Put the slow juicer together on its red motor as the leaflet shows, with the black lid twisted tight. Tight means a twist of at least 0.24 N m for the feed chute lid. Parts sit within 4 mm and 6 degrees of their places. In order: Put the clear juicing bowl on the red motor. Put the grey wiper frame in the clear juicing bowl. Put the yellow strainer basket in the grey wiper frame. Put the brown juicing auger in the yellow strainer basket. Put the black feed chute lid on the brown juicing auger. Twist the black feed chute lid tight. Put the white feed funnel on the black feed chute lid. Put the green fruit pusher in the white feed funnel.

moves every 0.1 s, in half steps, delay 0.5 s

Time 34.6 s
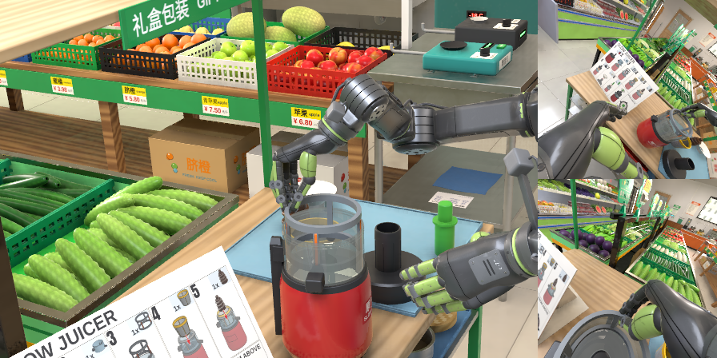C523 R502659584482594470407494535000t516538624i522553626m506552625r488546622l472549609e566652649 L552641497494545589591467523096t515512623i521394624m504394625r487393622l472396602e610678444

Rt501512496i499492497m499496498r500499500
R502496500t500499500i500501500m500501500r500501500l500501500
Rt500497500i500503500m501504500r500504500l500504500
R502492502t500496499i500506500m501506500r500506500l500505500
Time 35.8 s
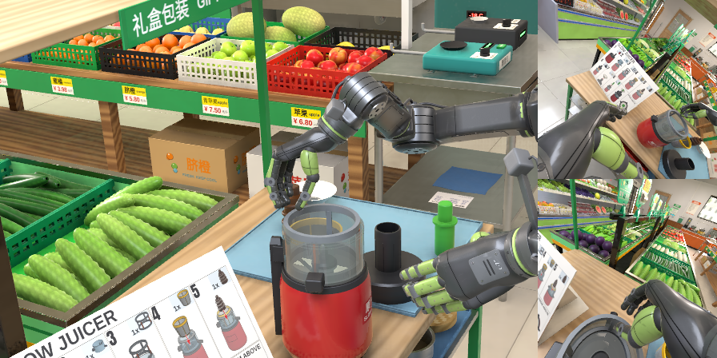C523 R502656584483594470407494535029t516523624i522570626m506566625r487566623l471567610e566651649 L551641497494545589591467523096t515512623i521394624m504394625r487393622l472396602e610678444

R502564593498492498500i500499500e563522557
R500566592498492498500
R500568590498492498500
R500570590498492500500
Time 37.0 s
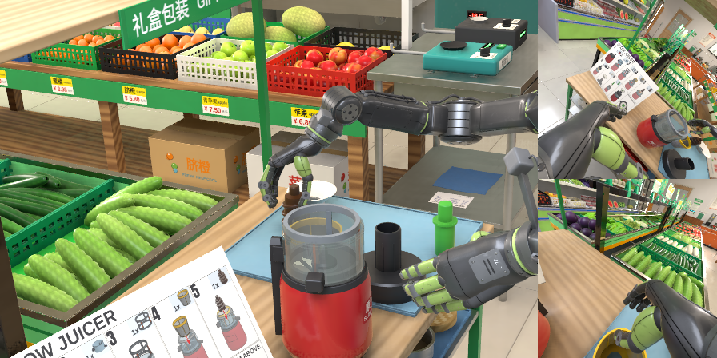C523 R500685640493593465402500519046t515516624i521577625m504577625r487578621l472580609e597661679 L552641498494545589591467523096t515512623i521394624m504394625r487393622l472396602e610678444

hold
hold
hold
hold
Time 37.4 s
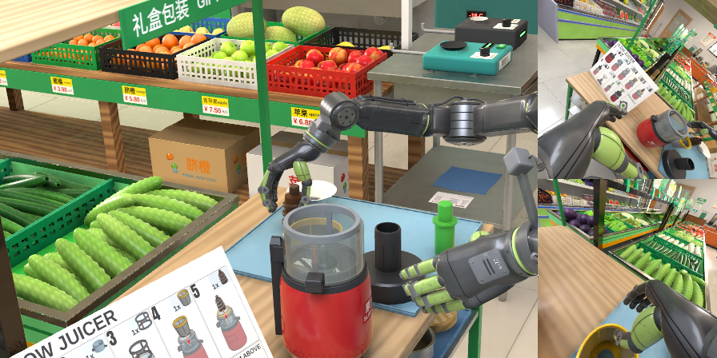C523 R500688643493593465402500519046t515516624i521577625m504577625r487578621l472580609e598661680 L551641497494545589591467523096t515512623i521394624m504394625r487393622l472396602e610678444

hold
R501498496
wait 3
R504506501t500505500i500496500m500495500r500495500l500494500
R506516499
R506528499i500496500m500495500l500494500
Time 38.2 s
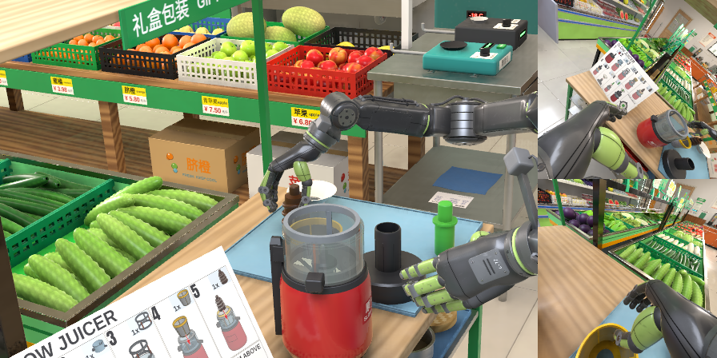C523 R500688643493593465402500519046t515516624i521577625m504577625r487578621l472580609e598661680 L552641498494545589591467523096t515512623i521394624m504394625r487393622l472396602e610678444

R506534499t500504500i500496500m500495500r500496500l500495500
R506536499i500496500m500495500r500496500l500495500
R504532499t500503500i500496500m500495500r500496500l500495500
R504526501t500503500i500496500m500495500r500496500l500495500
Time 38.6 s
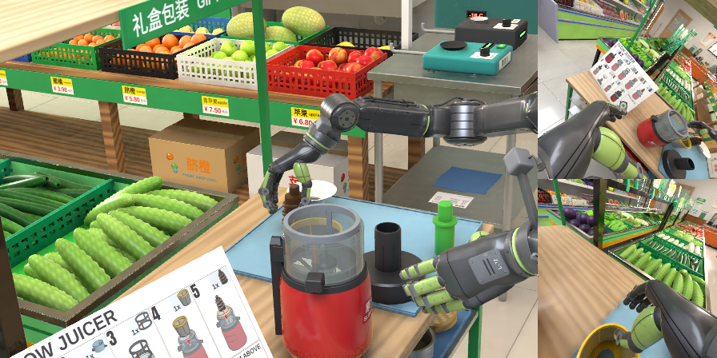C523 R500689642493593465402500519039t515519624i521574625m504574625r487574621l472575609e598662680 L552641498494545589591467523096t515512623i521394624m504394625r487393622l472396602e610678444

R502518500t500503500i500496500m500495500r500496500l500495500
R502510500t500504500i500496500m500495500r500496500l500495500
Rt500504500i500496500m500495500r500496500l500495500
Rt500504500i500496500m500495500r500496500l500495500
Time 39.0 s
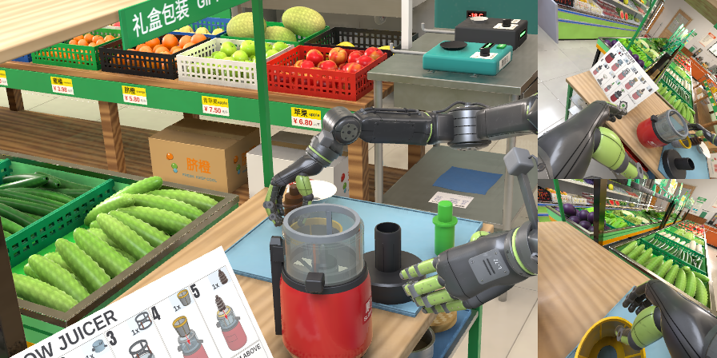C523 R501697642493593465402500519031t515523624i521570625m504568625r488569621l472569609e600665679 L552641498494545589591467523096t515512623i521394624m504394625r487393622l472396602e610678444

Rt500504500i500496500m500495500r500496500l500495500
Rt500504500i500496500m500495500r500496500l500495500
Rt500504500i500496500m500495500r500496500l500495500
Rt500504500i500496500m500495500r500496500l501495500
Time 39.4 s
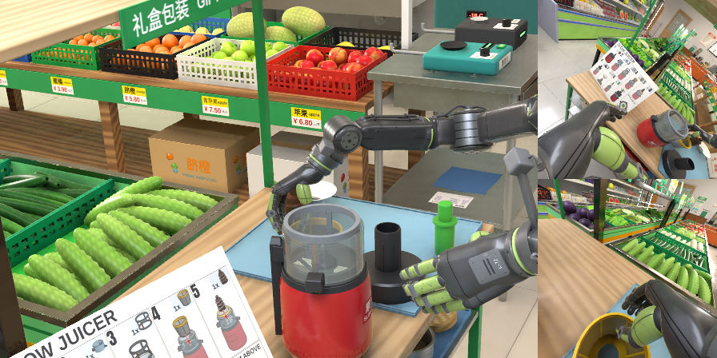C523 R501700642493593465402500519023t515526624i521565625m504563625r488565621l472564609e601666679 L552641498494545589591467523096t515512623i521394624m504394625r487393622l472396602e610678444

Rt500504500i500495500m500497500r500496500l501496500
Rt500504500i500495500m500500499r500496500
Rt500504500i500495500r500496500
Rt500504500i500495500r500495500
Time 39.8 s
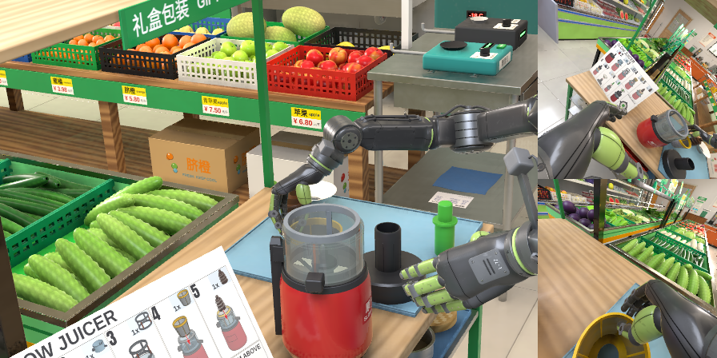C523 R501700642493593465402500519013t515531624i521561625m504557625r488560621l472558609e601666679 L552641498494545589591467523096t515512623i521394624m504394625r487393622l472396602e610678444

Rt500504500i500496500
Rt499505500i500499500
Rt500501499i500498499r500496500l500497500
R502496500t501517493i499489495m500496498
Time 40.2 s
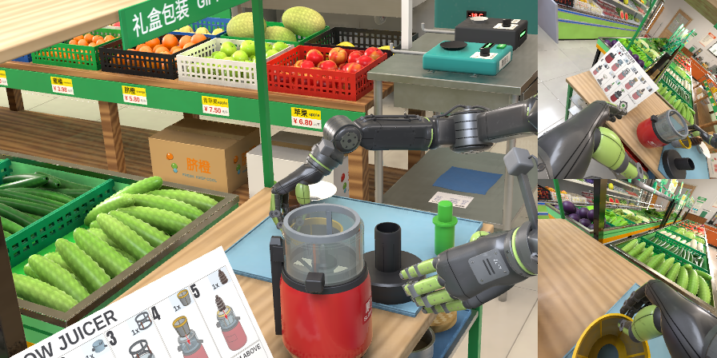C523 R501700642493593465402500519004t515536624i521555625m504555625r487556621l473553609e601666679 L551641498494545589591467523096t515512623i521394624m504394625r487393622l472396602e610678444

R502484500t504531484i498480491m500491496
R502466500t506541475i498475487m500489495
R502436500m501490495r501493497
R502408498498500498500i497475487m501489495e482460508
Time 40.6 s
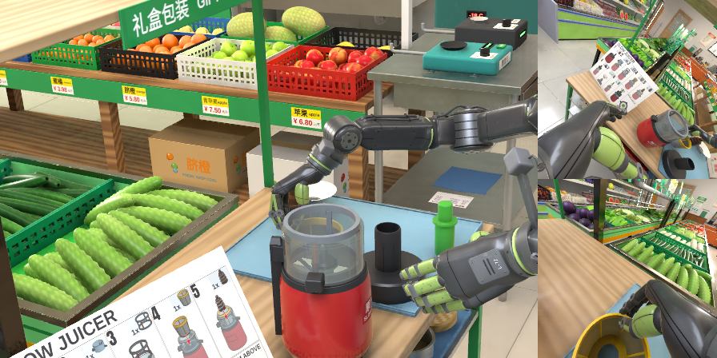C523 R501700642493593465402500519001t515539625i521554626m504555625r487551621l473553609e601666679 L552641498494545589591467523096t515512623i521394624m504394625r487393622l472396602e610678444

R501390496i498474486l500499500e474456504
R502386490e468460497
R501388478498498498500r501498499e461458491
R502390466e456458486
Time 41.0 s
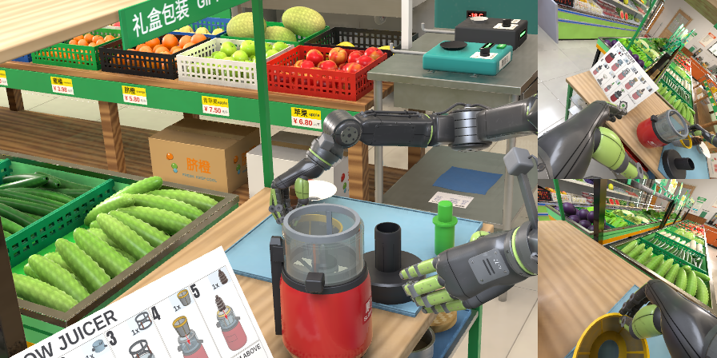C523 R501695642493593465402500519000t515541623i521552626m503554624r487549622l473550609e600665679 L551641498494545589591467523096t515512623i521394624m504394625r487393622l472396602e610678444

R502396453498500498500
R503400441r501497498
R502404435500500498500
R503406431
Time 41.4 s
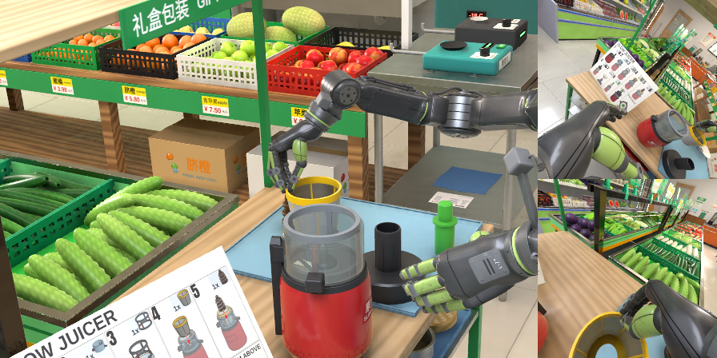C523 R501670640495593464402501519000t515541623i521553626m504553624r487546621l473549609e594654680 L552641498494545589591467523096t515512623i521394624m504394625r487393622l472396602e610678444

R502412427498500498500
R503418423499500496500
R503430413
R504446402498500498500
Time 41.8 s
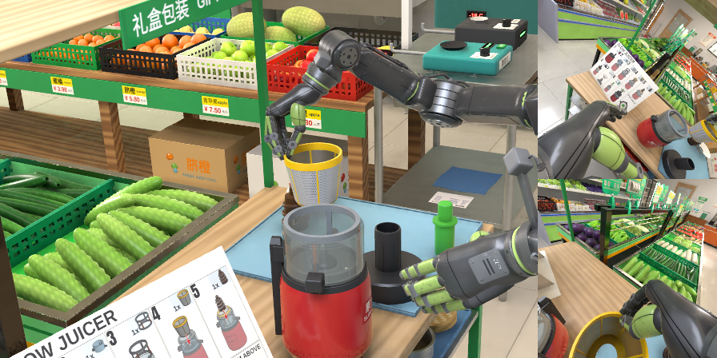C523 R501651630495593464402502519000t515541623i521553626m504553624r488547621l473549609e586648676 L551641498494545589591467523096t515512623i521394624m504394625r487393622l472396602e610678444

R503470396498500498500
R503490394498500498500e466482441
R503512398e470490444
R504524411
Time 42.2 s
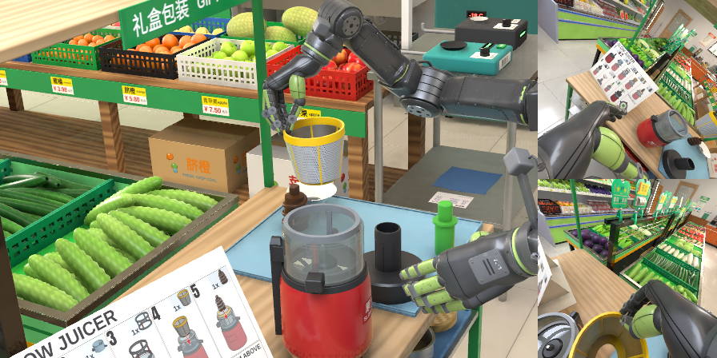C523 R502633614497593464402504519000t515542623i521553626m504553624r488547621l473549609e574638666 L551641497494545589591467523096t515512623i521394624m504394625r487393622l472396602e610678444

R504522437
R504518466500500498500
R503506486
R503502497i498472485m501490494
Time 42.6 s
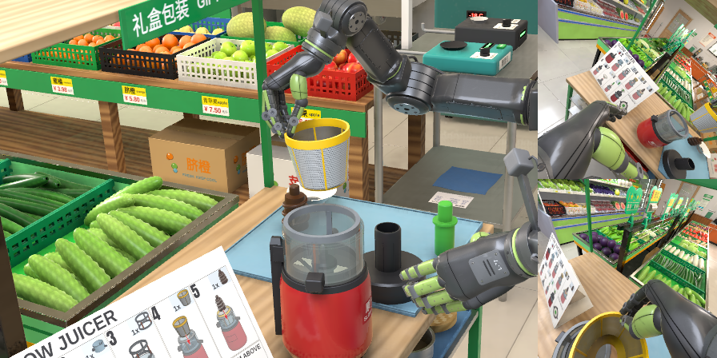C523 R502629591499593464402506519000t515542623i521553626m504553624r488547621l473549609e565631653 L551641497494545589591467523096t515512623i521394624m504394625r487393622l472396602e610679444

hold
hold
hold
hold
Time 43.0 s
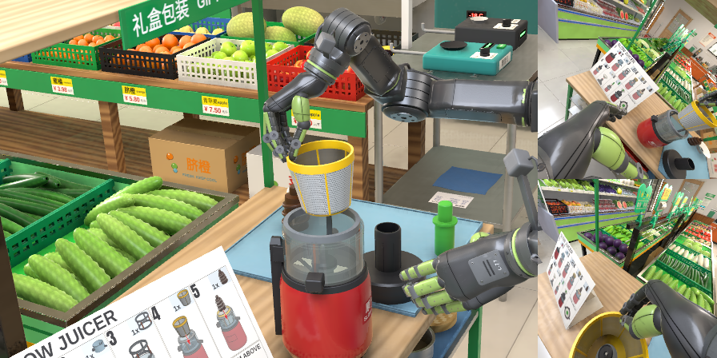C523 R502633579500593464402507519000t515542623i521553626m504553624r488547621l473549609e562632645 L551641497494545589591467523096t515512623i521394624m504394625r487393622l472396602e610678444

hold
hold
Rr500498499
R503496505
hold
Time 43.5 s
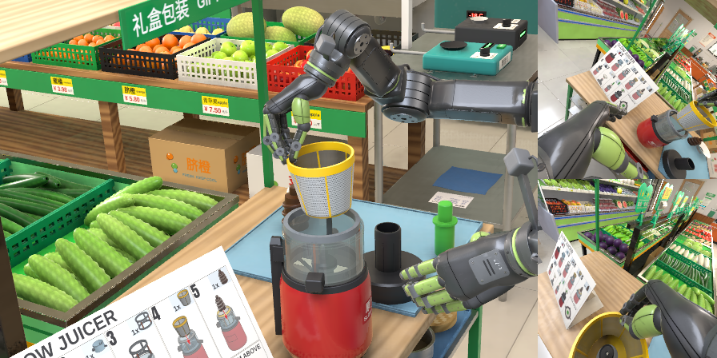C523 R502634579500593464402507519000t515541623i521552626m503552624r488546621l473549609e561632644 L551641497494545589591467523096t515512623i521394624m504394625r487393622l472396602e610678444

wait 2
R503500505499500506500
R505506505498500510500
R505516507497500512500
R503526507498500510500
R503536505
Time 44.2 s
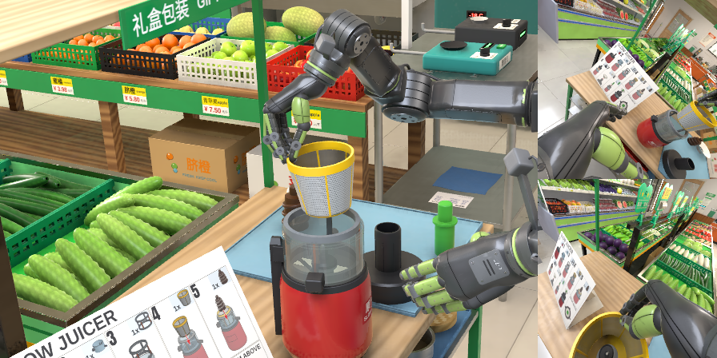C523 R502634579500593464402507519000t515541623i521552626m503553624r487546621l473549609e561632644 L551641497494545589591467523096t515512623i521394624m504394625r487393622l472396602e610678444

R503542503
R502542500
R502540502
R503540503
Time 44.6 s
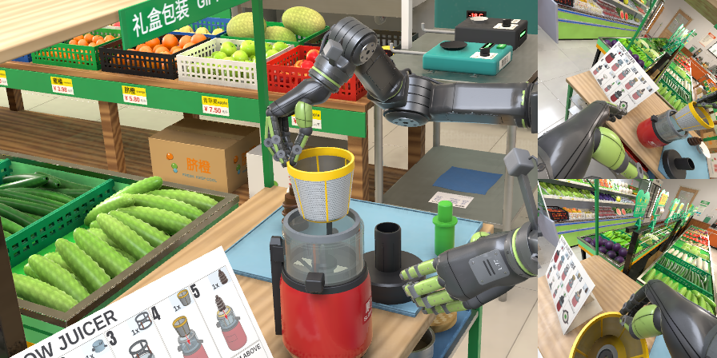C523 R502637580492592462402499519000t515541623i521552626m503553624r487546621l473549609e563637648 L552641497494545589591467523096t515512623i521394624m504394625r487393622l472396602e610678444

R503542503
R503538503
R503530503
R503522503
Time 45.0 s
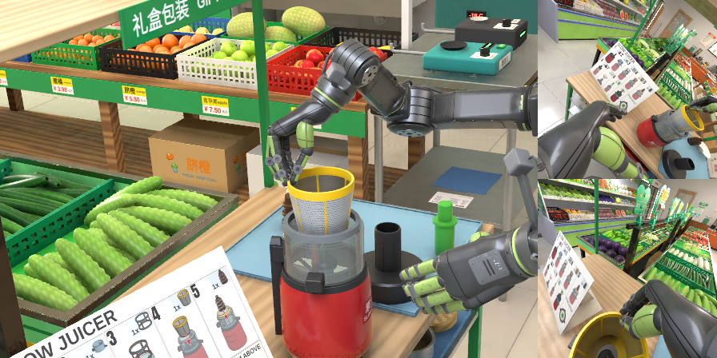C523 R502645580492592462402499519000t515541623i521552626m503553624r487546621l473549609e564642649 L551641497494545589591467523096t515512623i521394624m504394625r487393622l472396602e610678444

R502514502t505538476i498472484r501499500
hold
hold
hold
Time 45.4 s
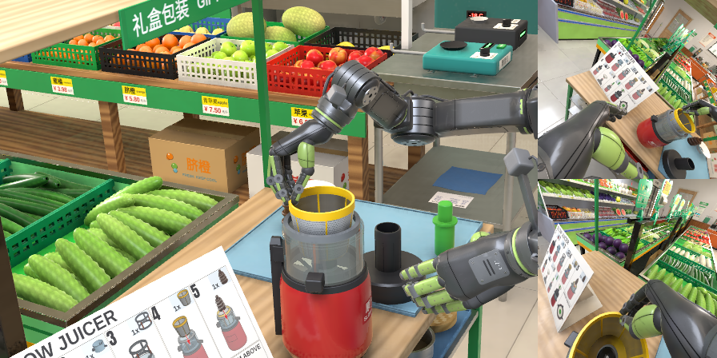C523 R502654580492592462402499519000t515541623i521552626m503553624r487546621l473549609e566648651 L552641497494545589591467523096t515512623i521394624m504394625r487393622l472396602e610678444

Rt502521491i499485494m501495498
R504496501t500500501i499500500m500499500r499500500
R504494501t500498500i500502500m500502500r500502500l500502500
R504492501t500497500i500505500m499504500r500505500l500505500
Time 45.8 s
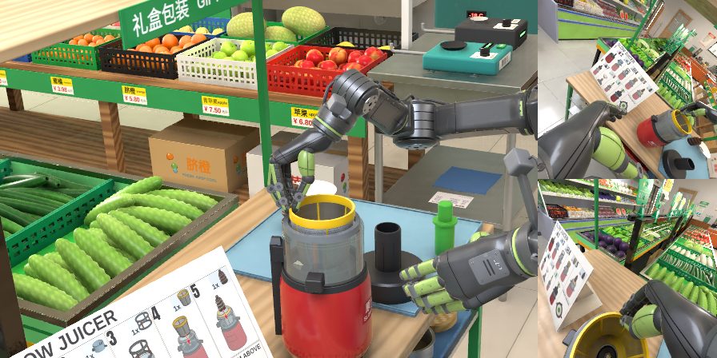C523 R502657580492592462402499519000t515541623i521552626m503553624r488547621l473549609e567650652 L551641497494545589591467523096t515512623i521394624m504394625r487393622l472396602e610678444

R502484502t500491499i500513499m500511500r499517500l500512500
R502470502t500476499i500520499m500518500r499527501l499523501
R502446502t500477500i500523499m501522500r500523501l500527500e489466493
R503428503t500484501i500515500m501516501e487450493
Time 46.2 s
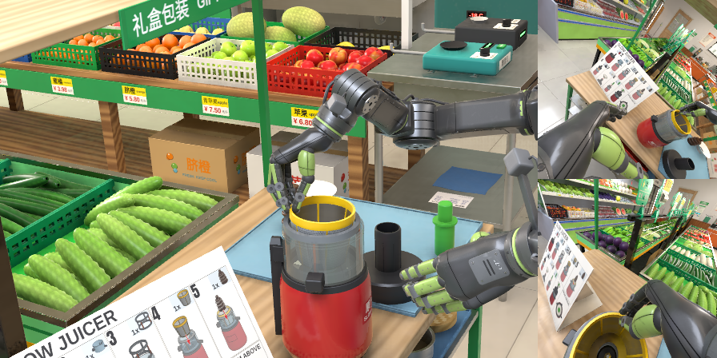C523 R502657580492592462402499519000t515539624i521553626m503553625r487547621l473549609e567650651 L551641497494545589591467523096t515512623i521394624m504394625r487393622l472396602e610678444

R504436501r501508499l501511499e488458489
R504456501t500499500
R504478501l500501500
hold
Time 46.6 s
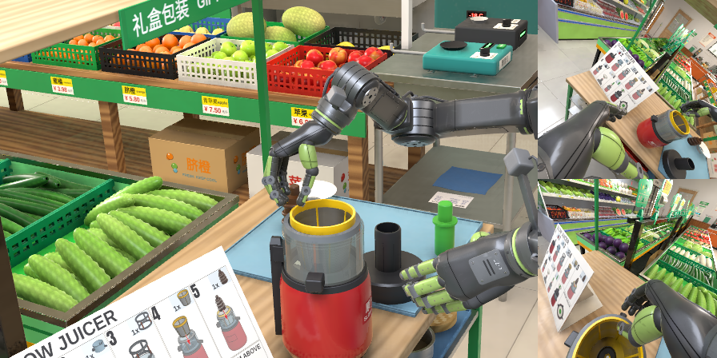C523 R502653580492592462402499519028t515525624i521568625m503567624r487568622l472566610e566648651 L551641497494545589591467523096t515512623i521394624m504394625r487393622l472396602e610678444

hold
hold
R502498502t500499501i500502501
Rt500493501i501508501m501505500r500494499l500499500
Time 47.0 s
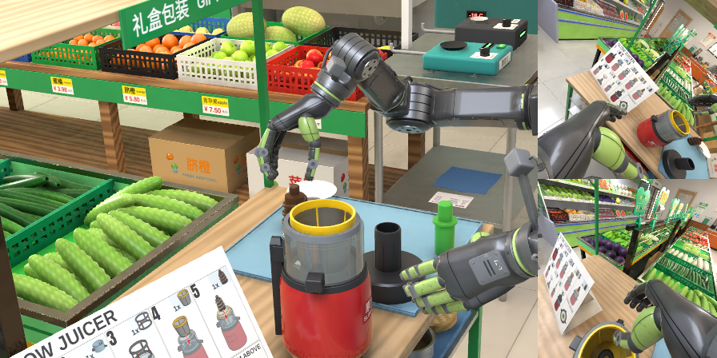C523 R503641580492592462402499519050t515514624i521579625m504579625r488579621l473582609e564640649 L552641497494545589591467523096t515512623i521394624m504394625r487393622l472396602e610678444

Rt500484501i502517501m501513501r501474487l502483498
Rt500478499i502519499m502522500r502463468l506462483
Rt500480498i502518498m502522500r502468453l506459461
Ri501511498r502486460l504476457
Rm501507499r501497477l500494469
Rl500500489
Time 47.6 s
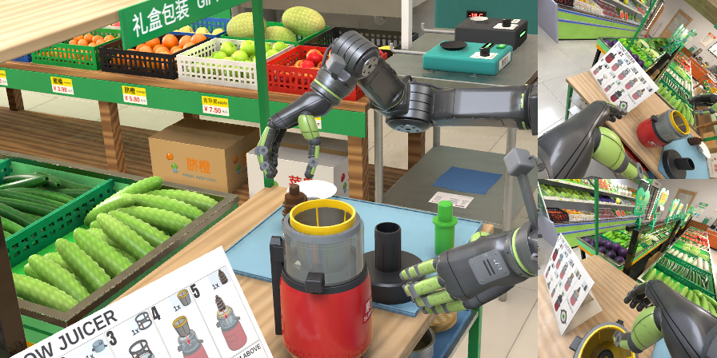C523 R502641580492592462402499519053t515513625i521582626m504580625r488579621l473582609e564640649 L552641497494545589591467523096t515512623i521394624m504394625r487393622l472396602e610678444

Rr500500497l501500498
R504500509t500511501i500486501m500488500r500500498l501500497
R505504522498502502500i500485501
R506512544497504503500t500514501i500487500m500488500
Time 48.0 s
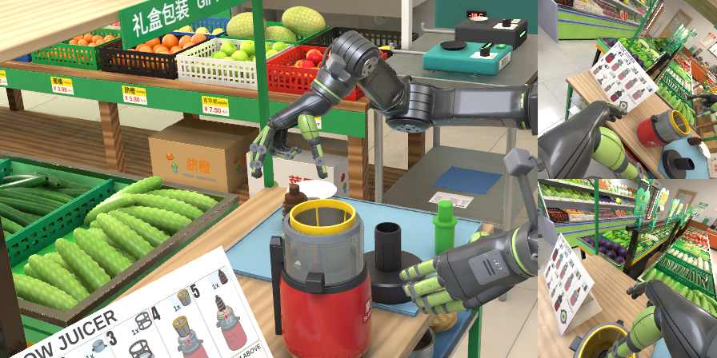C523 R502641580492592462402499519096t515489623i523605624m506605626r490540572l479538569e564640649 L551641497494545589591467523096t515512623i521394624m504394625r487393622l472396602e610678444

R510520572495508503500t500511500i500491500m500488500
R512526593493510503500t500505500i500495500m500495500
R514528602491512502500t500505500i500496500m500495500
R515532606491512504500t500503500i500499500m500499500
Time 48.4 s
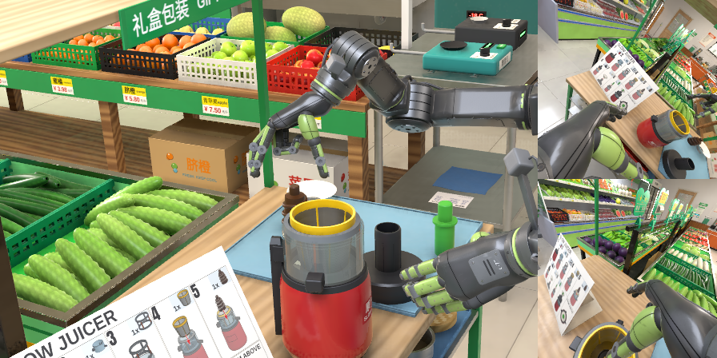C523 R503641580492592462402499519096t515490624i523603625m506604625r490540567l479539563e564640649 L551641497494545589591467523096t515512623i521394624m504394625r487393622l472396602e610678444

R513532605491512504500t500510500i500496500m500495500r500501498l500500498
R513532605493512505500t500503500i500498500m500498500r500500499l500500499e572520561
R515530606493512503500t500510499i500494500m500494499r500500498l500500498e578512561
R515530606493512505500t500496500i500502500m500501500r500500501l500500501
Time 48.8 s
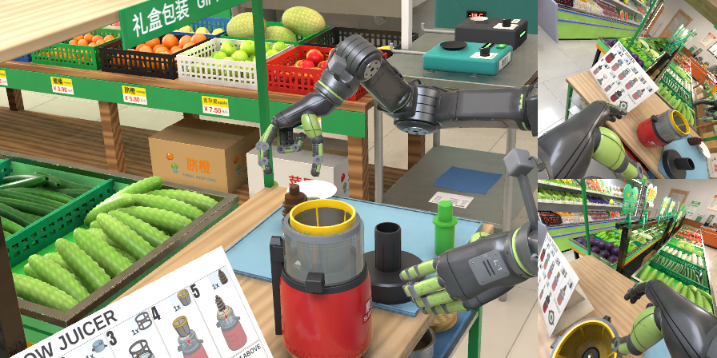C523 R504646596488590459403498525067t515505624i523586625m506588625r490540566l479539560e574647664 L552641497494545589591467523096t515512623i521394624m504394625r487393622l472396602e610678444

R513532605491512504500m500501500
R513532605491512504500
R513530605493512505500
R513532605493512505500
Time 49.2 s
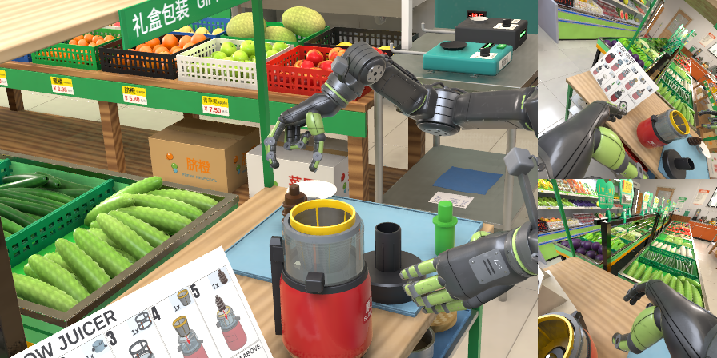C523 R505652616482588455406497533057t515512625i523583625m506585625r490540565l479539559e585652674 L552641497494545589591467523096t515512623i521394624m504394625r487393622l472396602e610678444

R513532604493512505500
R515534604493514505500
R513536604491514504500
R514540602491512504500
